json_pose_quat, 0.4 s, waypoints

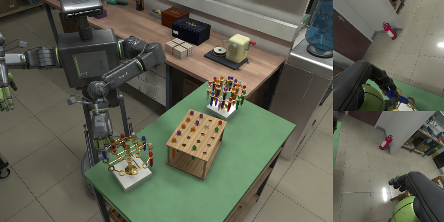R 397 -299 414, -1 1 -100, 100 0 -1, 96, tips 15 -12 123, 21 106 124, 4 106 125, -13 107 122, -28 104 102. L 588 1 260, 0 0 -100, -99 11 0, 10, tips 16 -33 124, 24 -58 126, 6 -58 125, -10 -42 59, -21 -41 53. Base. Camera 1297 84 1067, -71 18 -68, 25 97 0
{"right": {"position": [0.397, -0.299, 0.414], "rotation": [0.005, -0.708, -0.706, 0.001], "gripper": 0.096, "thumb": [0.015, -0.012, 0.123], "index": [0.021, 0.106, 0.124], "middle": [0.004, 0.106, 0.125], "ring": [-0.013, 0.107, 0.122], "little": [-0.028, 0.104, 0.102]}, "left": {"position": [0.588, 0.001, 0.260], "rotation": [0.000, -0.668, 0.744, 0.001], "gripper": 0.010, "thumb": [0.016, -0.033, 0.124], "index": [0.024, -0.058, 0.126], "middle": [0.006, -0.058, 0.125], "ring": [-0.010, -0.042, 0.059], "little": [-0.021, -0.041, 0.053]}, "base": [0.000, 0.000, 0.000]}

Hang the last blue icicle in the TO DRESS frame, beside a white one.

{"right": {"rotation": [0.004, -0.708, -0.706, 0.001]}, "left": {"position": [0.588, 0.000, 0.234], "gripper": 0.000, "thumb": [0.017, -0.039, 0.122], "index": [0.024, -0.054, 0.125], "middle": [0.006, -0.055, 0.124], "little": [-0.021, -0.040, 0.054]}}
